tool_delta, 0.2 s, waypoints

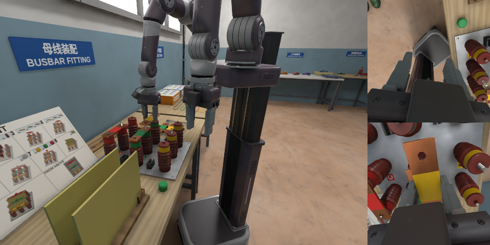R -155 299 759, -1 100 0, 97 1 -26, 40. L 50 215 472, -1 100 -1, -77 0 64, 56. Base. Camera 1351, 0 39 92, 100 -1 0

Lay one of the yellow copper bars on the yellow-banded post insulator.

R470558501499500500494 L500500500500500500500 B500500500
